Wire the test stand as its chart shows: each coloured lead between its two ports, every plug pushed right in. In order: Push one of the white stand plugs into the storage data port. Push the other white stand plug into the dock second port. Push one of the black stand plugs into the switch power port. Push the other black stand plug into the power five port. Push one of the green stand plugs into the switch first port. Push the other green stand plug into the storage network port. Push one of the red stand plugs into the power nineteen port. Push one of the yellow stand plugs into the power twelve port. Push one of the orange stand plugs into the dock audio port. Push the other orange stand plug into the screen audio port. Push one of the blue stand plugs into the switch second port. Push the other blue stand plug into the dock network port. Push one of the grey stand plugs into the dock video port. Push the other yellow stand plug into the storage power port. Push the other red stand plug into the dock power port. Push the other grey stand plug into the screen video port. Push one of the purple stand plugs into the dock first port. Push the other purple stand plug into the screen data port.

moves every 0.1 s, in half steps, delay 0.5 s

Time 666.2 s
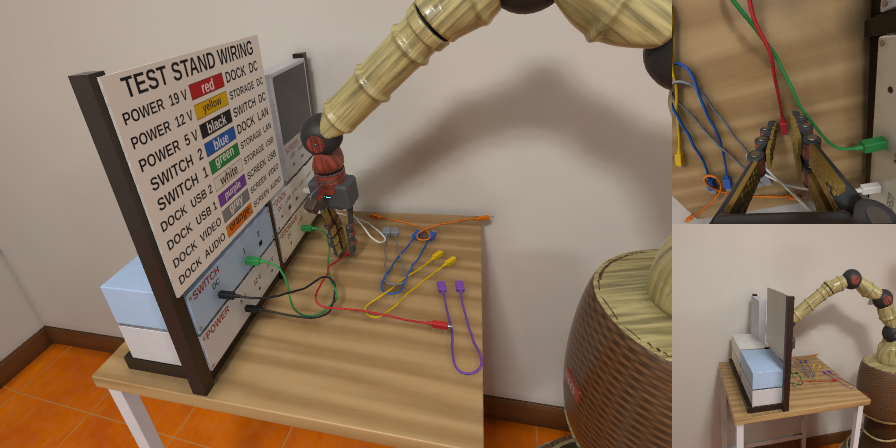C529 R493625456507599512411500546019e567496411

R501506499
R501504499
R501502499
R503502497
R501496499
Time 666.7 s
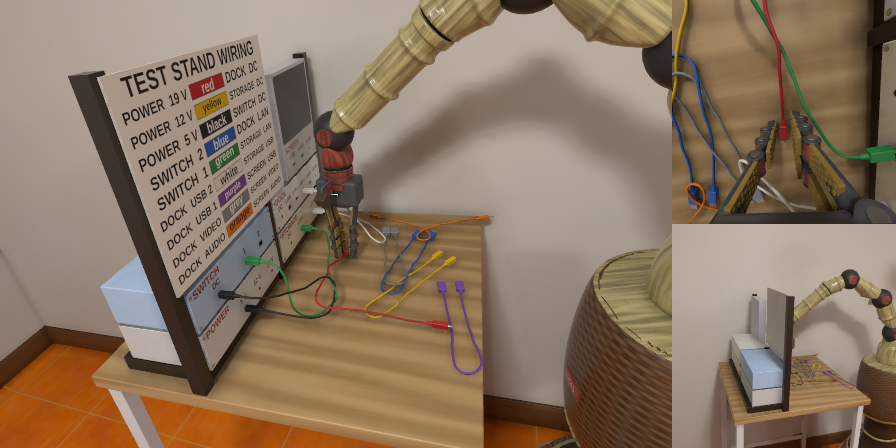C529 R493628456501600501408500539019e568497415

hold
hold
hold
hold
hold
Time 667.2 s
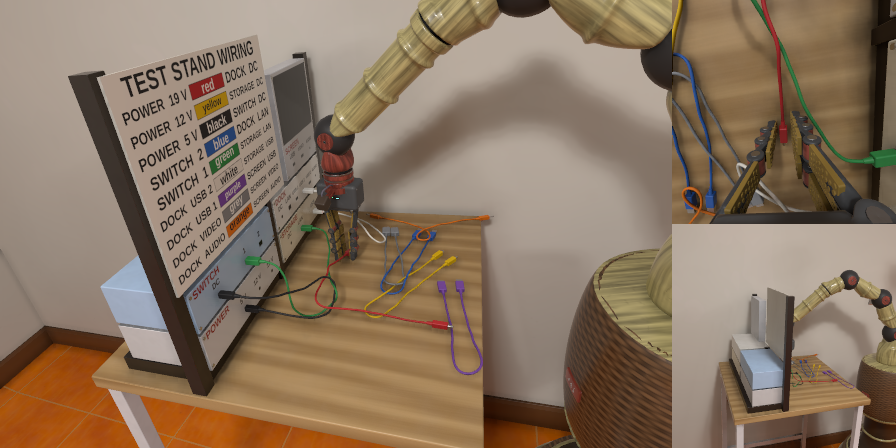C529 R494630456500600502408500540019e568498415

R503496497500500500481
hold
hold
hold
hold
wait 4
